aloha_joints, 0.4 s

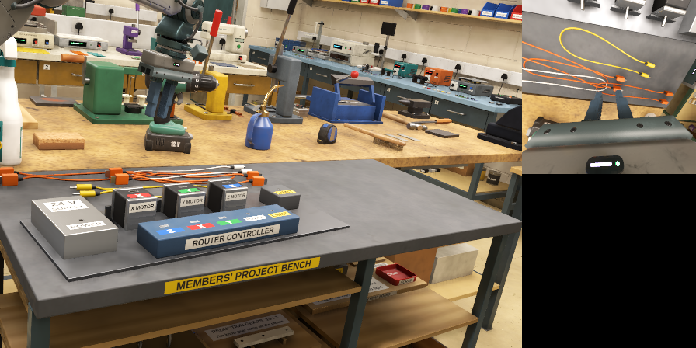R joints -6 40 25 64 -10 86 -80, 609 204 162, -14 3 -99, -95 -29 13, 24. Torso joints 470. Base. Camera 110 -858 398, 58 77 -28, 82 -56 15
[-0.100, 0.694, 0.428, 1.112, -0.182, 1.503, -1.388, 0.21, 0.470, 0.000, 0.000, 0.000]

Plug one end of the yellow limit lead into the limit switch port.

[0.063, 0.699, 0.580, 1.272, -0.112, 1.608, -1.880, 0.21, 0.470, 0.000, 0.000, 0.000]
